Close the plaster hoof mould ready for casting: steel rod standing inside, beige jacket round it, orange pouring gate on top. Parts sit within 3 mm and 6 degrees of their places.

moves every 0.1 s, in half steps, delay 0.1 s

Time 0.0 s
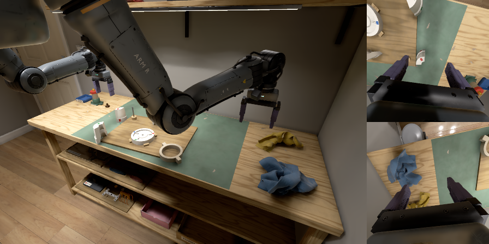C531 R567588396500600500409500542094e493548347 L387598498500600500409500542094e358550412

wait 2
Re507498496
hold
Re513496494
hold
Re513494494
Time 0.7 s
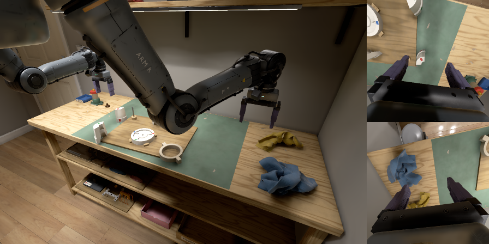C531 R567588396500600500409500542094e496548345 L387599498500600500409500542094e358551412

R479500497
R454500491
R426502483
R408502480
R415500482
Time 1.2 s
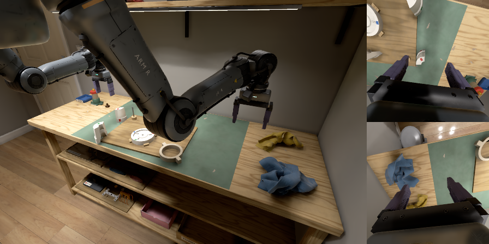C531 R555588393500600500409500542094e489552335 L387598498500600500409500542094e358550412

R453500490
hold
R501500502
hold
hold
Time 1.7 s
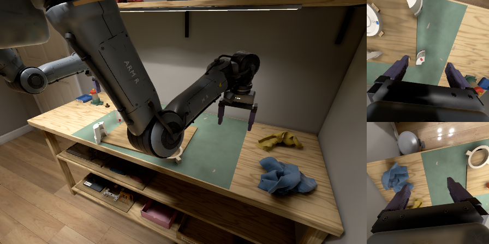C531 R547588391500600500409500542094e486554331 L387598498500600500409500542094e358550412

hold
B502496500
B507486500
B513475500
B518464500
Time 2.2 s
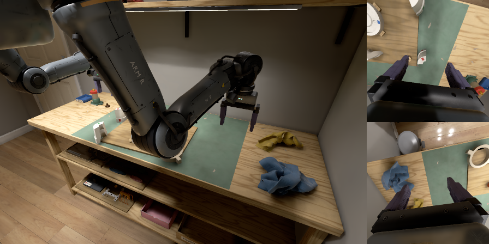C531 R552588392500600500409500542094e493554332 L393598498500600500409500542094e365551412

B522456500
B525450500
B527446500
B528444500
B528445500
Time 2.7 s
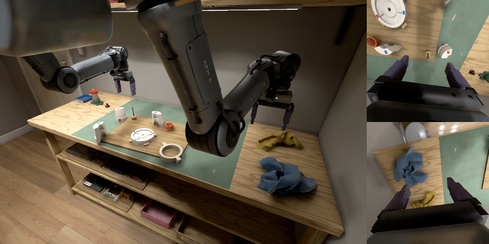C531 R584588393500600500409500542094e524554333 L425598499500600500409500542094e396551413

B526448500
B523454500
B520461500
B515470500
B510480500
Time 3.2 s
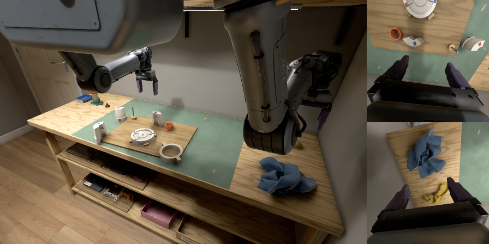C531 R611587394500600500409500542094e551554334 L452598500500600500409500542094e423550414

B504491500
hold
hold
hold
hold
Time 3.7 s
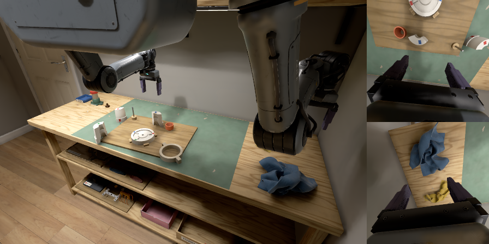C531 R613588394500600500409500542094e553554334 L454598500500600500409500542094e425551414

hold
hold
L474514506500500500460
L443530513500500500460
L417544519500500500460
L403554523
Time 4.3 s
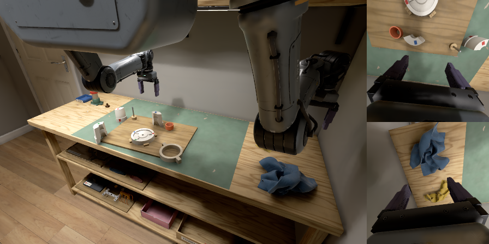C531 R613588394500600500409500542094e553554334 L446603502500600500409500542094e422551414

L397558526
L401558525500500500460
L424548518500500500469
L451536512
L477520506
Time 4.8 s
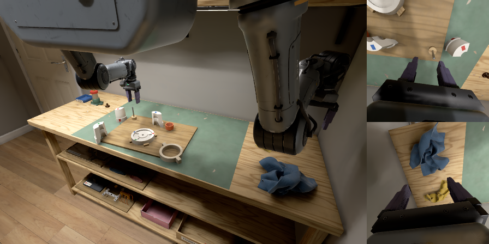C531 R613588394500600500409500542094e553554334 L422618508501600499409501542040e415549419

L493506501
hold
hold
L500520500503500500500
L502538499
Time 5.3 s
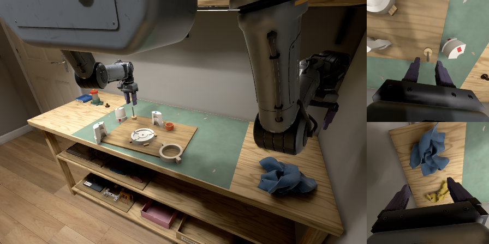C531 R613588394500600500409500542094e553554334 L420620508500600500409500542040e415549419

L500544497503500500500
L501540502
L500538500
L500532500
L500518500
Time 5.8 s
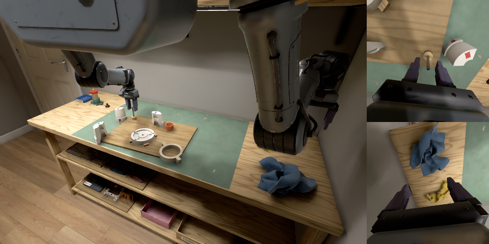C531 R613588394500600500409500542094e553554334 L420631508500600501409500542040e415548421

hold
hold
L500500500500500500460
hold
hold
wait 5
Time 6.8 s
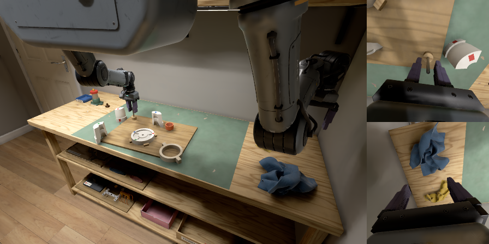C531 R613588394500600500409500542094e553554334 L420633508500600502409499542019e415548422

hold
hold
L500498500
L500480500
L502462496
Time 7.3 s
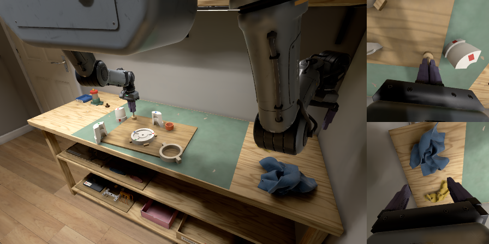C531 R613588394500600500409500542094e553554334 L420631508500600502409499542007e415548421

L507462484
L516472466
L529478437498502501500
L541480414498506501500
L547484399499506498500
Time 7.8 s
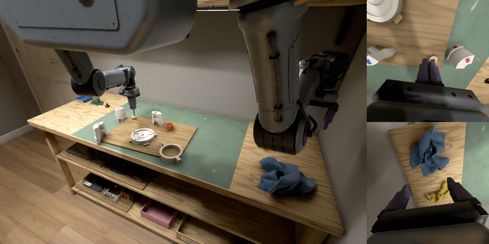C531 R613588394500600500409500542094e553554334 L426622495500600502410499544007e416555405

L548486395499506498500
L549490392497508500500
L550496394497508500500
L547502399498506501500
L541508409498504501500
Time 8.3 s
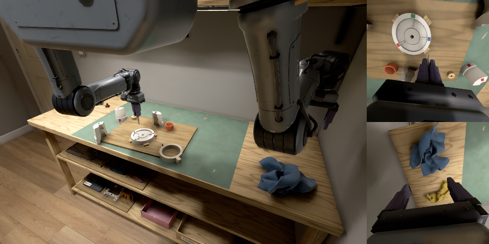C531 R613588394500600500409500542094e553554334 L439620466500600501413499549007e413559379

L531514433499504498500
L521516459
L511512478
L505510488
hold
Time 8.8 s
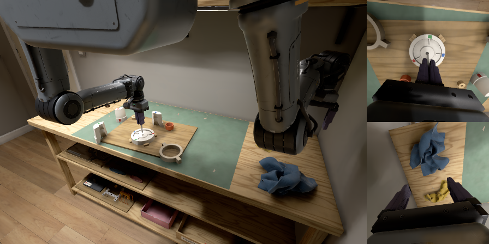C531 R613588394500600500409500542094e553554334 L445624455500600500414500551007e410558371

L502502499
hold
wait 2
L500506500
L499512498
L499518498
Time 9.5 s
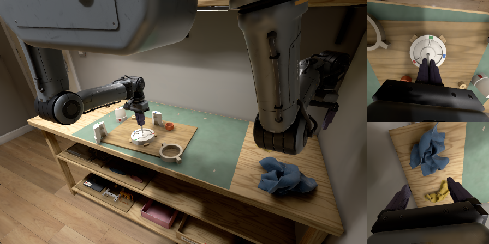C531 R613588394500600500409500542094e553554334 L445625454500600500414500551007e410558371

L500522500
L501524502
L500524500
L500514500
hold
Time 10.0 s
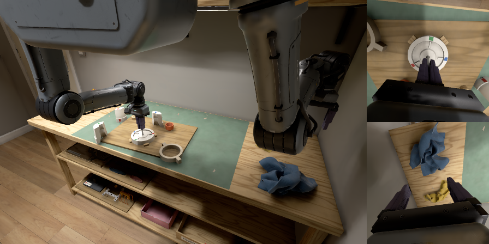C531 R613588394500600500409500542094e553554334 L445631454500600500414500551007e410558372

hold
L500500500500500500540
L500500500500500500540
L500500500500500500540
L500500500500500500540
L500500500500500500540
L500500500500500500533
hold
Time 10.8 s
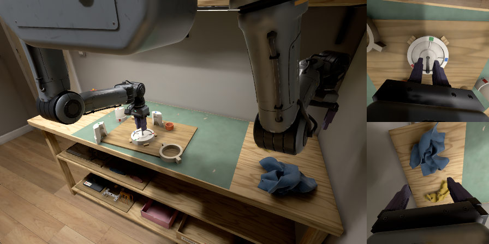C531 R613588394500600500409500542094e553554334 L445631454500600500414500551041e410558372

hold
hold
hold
hold
hold
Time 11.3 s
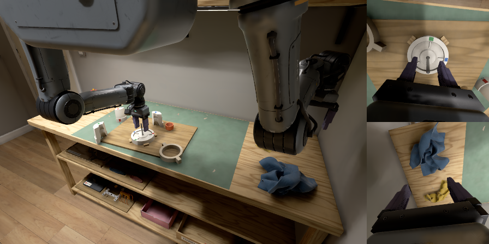C531 R613588394500600500409500542094e553554334 L445631454500600500414500551053e410558372

hold
hold
hold
hold
hold
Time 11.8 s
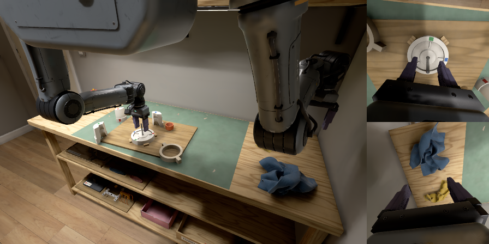C531 R613588394500600500409500542094e553554334 L445631454500600500414500551053e410558372

hold
hold
hold
hold
hold
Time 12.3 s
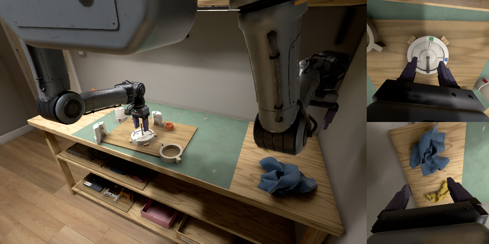C531 R613588394500600500409500542094e553554334 L445631454500600500414500551053e410558372

L500476500
L498454501
L495452504500502500500
L490460510500504500500
L471470534500514500500
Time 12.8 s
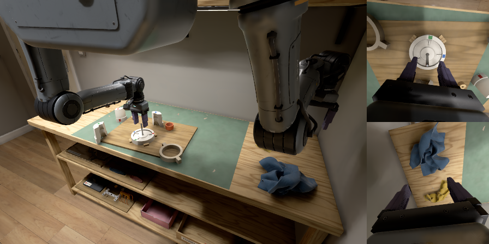C531 R613588394500600500409500542094e553554334 L444622455500600500414500552053e410558371

L452478561500526500500
L434482580498538501500
L423486589498546501500
L420490595500546500500
L420494595501540502500
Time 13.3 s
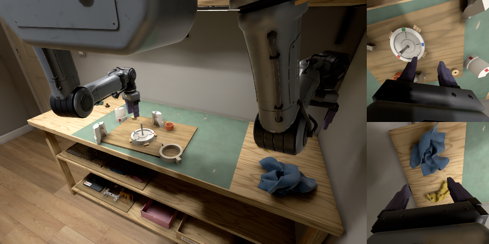C531 R613588394500600500409500542094e553554334 L428617474500600500435500576053e415558388

L420496595501524502500
L420498595
L421502593
L425510588
L444518567
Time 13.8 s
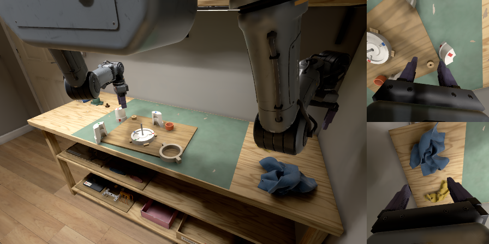C531 R613588394500600500409500542094e553554334 L406617500500600500447500585053e408551414

L465522542
L486518517
L495506504
hold
hold
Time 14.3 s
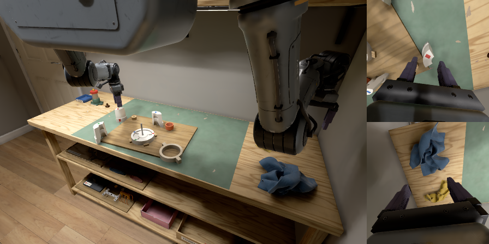C531 R613588394500600500409500542094e553554334 L399621508500600500447500585053e405548421

L500520500
L500540500
L500542500
L498534501
L497520500
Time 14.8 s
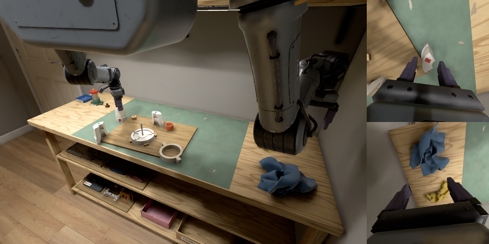C531 R613588394500600500409500542094e553554334 L399629509500600500447500585053e404546423

hold
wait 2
L502500499500500500460
L502500499500500500460
L500500500500500500460
L500500503500500500460
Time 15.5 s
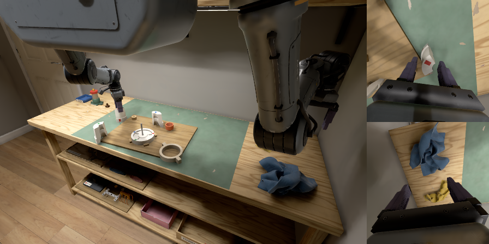C531 R613588394500600500409500542094e553554334 L399630508500600500447500585040e404546423

L500500503500500500468
L500500500
L502486499500496500500
L503462497500492500500
L514440489500482500500
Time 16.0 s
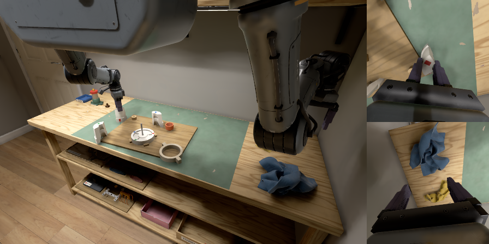C531 R613588394500600500409500542094e553554334 L399628508500600500445500584030e405547422

L531424472500468500500
L553426454500454500500
L571442439500444500500
L584464428499436498500
L587480423499430498500
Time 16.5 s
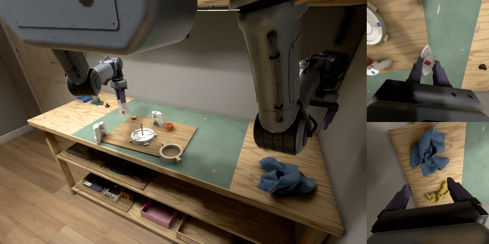C531 R613588394500600500409500542094e553554334 L412610497500600501417499556030e414555404

L589492422500428500500
L589502422500430500500
L586510422499432498500
L586516422499434498500
L580522424499440498500
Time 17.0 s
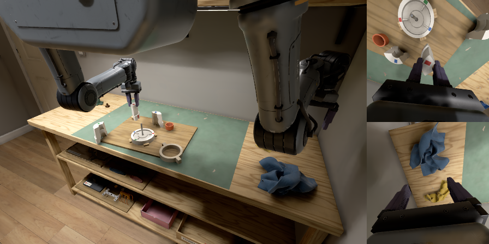C531 R613588394500600500409500542094e553554334 L436610475500600500400500492030e413558387

L568526428500450500500
L553526441500464500500
L531526459500478500500
L515520474499486498500
L507512486
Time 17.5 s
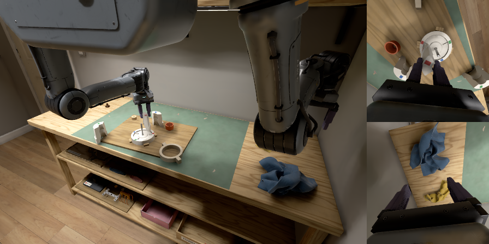C531 R613588394500600500409500542094e553554334 L451617459499600500410500457030e411559379

L504506492500496500500
L502504496
hold
hold
L500498500
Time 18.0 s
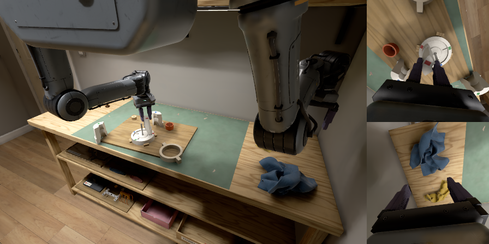C531 R613588394500600500409500542094e553554334 L451618458500600500411500455030e411559379

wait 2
L497502500
L494506499
L497510500
L500512500
L500512500
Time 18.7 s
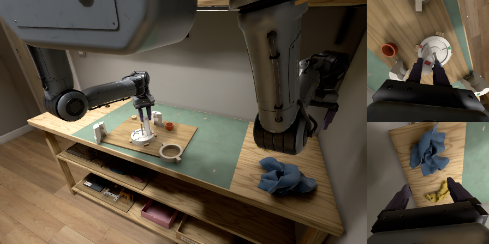C531 R613588394500600500409500542094e553554334 L451620457500600500411500454030e411559378

L500510500
L500506500
hold
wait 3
L498500501
hold
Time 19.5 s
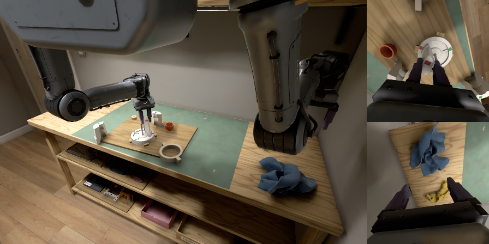C531 R613588394500600500409500542094e553554334 L451622457500600500411500455030e412559378

hold
L500500500500500500500
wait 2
L499500498500500500520
hold
L500500500
hold
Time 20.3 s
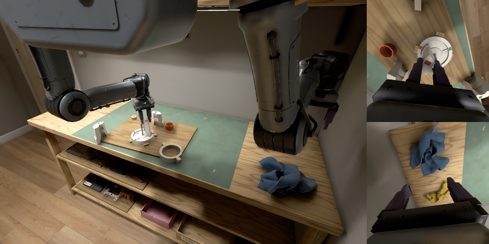C531 R613588394500600500409500542094e553554334 L450622457500600500411500455030e412559377

hold
hold
hold
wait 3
L500482500
L502466506500498500500
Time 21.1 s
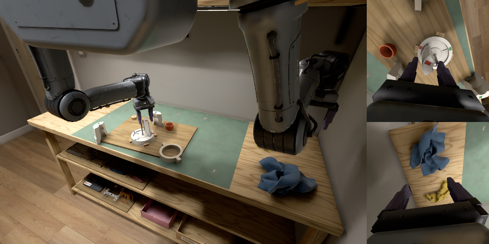C531 R613588394500600500409500542094e553554334 L451622457500600500411500455050e412559378

L507466528500488500500
L515474550500476500500
L525478575500460500500
L529484592500446500500
L532494598500442500500
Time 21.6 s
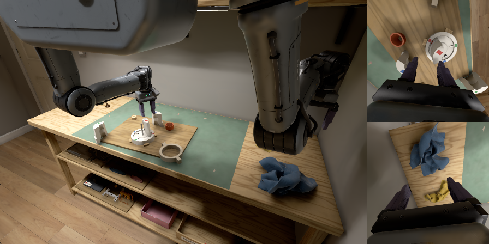C531 R613588393500600500409500542094e553554334 L455614470500600500424500435050e418557394

L530506590500448500500
L520520562502464499500
L511526535502480499500
L503518513501492502500
L501506504501498502500
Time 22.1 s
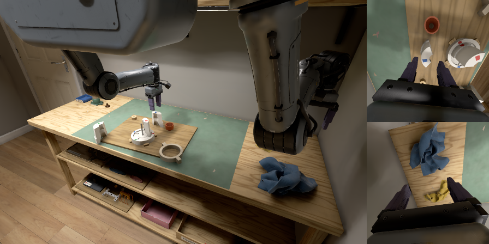C531 R613588394500600500409500542094e553554334 L460618488500600500452500412050e430553407

hold
L500500497
L500502497
L500520500
L501538502
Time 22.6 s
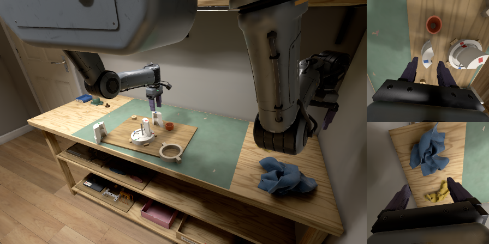C531 R613588394500600500409500542094e553554334 L460619488500600500452500412050e430553407

L503542500499498498500
L502536499
L500520500
L500506500
hold
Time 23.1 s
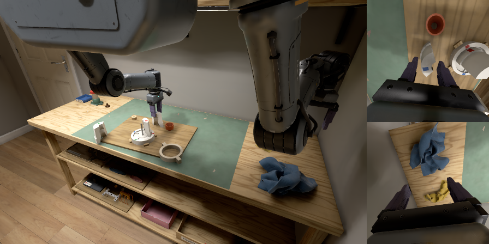C531 R613588394500600500409500542094e553554334 L460627488500600500453500412050e434552407

hold
L500500500500500500460
L500500500500500500460
L500500500500500500460
L500500500500500500460
L500500500500500500468
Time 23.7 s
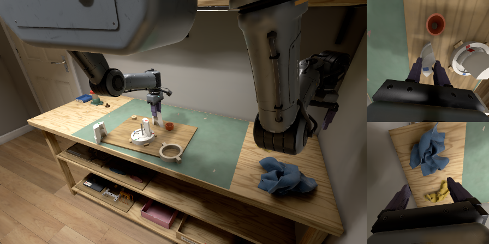C531 R613588394500600500409500542094e553554334 L461627488501600500453500412032e434552407

hold
L499498498
L495484497500496500500
L486470493501486502500
L468462477500466500500
L450460461500446500500
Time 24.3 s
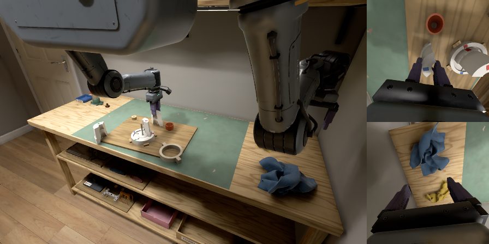C531 R614588394500600500409500542094e553554334 L458623487500600500460500408032e430554404

L442464452500432500500
L443472453500424500500
L446478451498420501500
L448484447498422501500
L454498442500428500500
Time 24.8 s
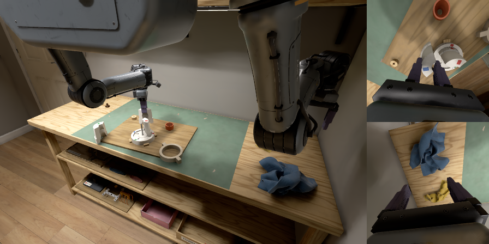C531 R613588394500600500409500542094e553554334 L443614473500600501527501404032e413557396

L466510440499434498500e465506448
L483518452497450500500e491506451
L496522467498468501500e511504463
L504518483501482502500e515502474
L502512490500492500500e510502484
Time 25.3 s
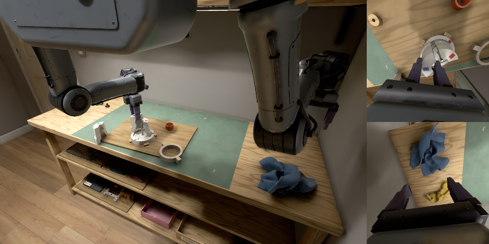C531 R613588394500600500409500542094e553554334 L438618461500600500568500427032e412558384

L499506496500496500500
hold
L503500500
hold
L500498500
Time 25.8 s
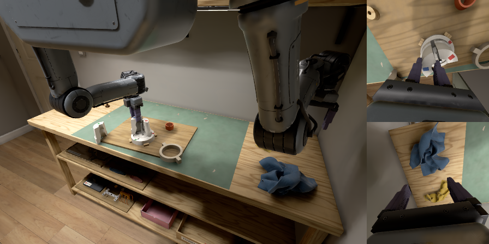C531 R613588394500600500409500542094e553554334 L438619460500600500570500429032e413558383

hold
hold
L503502497500498500500
L505504496502496499500
L509502495
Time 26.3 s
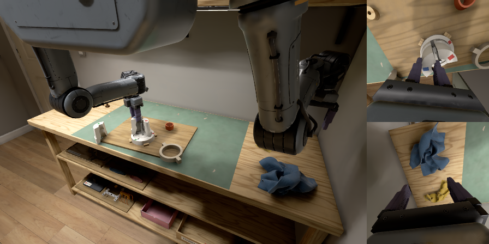C531 R613588394500600500409500542094e553554334 L438620460500600501571500430032e414559382

L511500494
L506502498
L503506500
L503510500
L502510499
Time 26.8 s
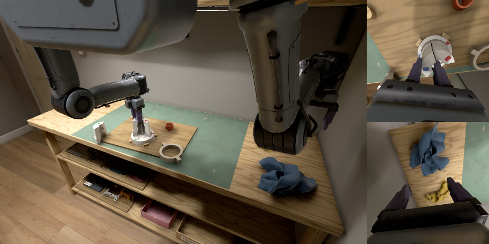C531 R613588394500600500409500542094e553554334 L440621459501600501572500430032e416559381

L500506500
hold
hold
hold
L500502500500500500510
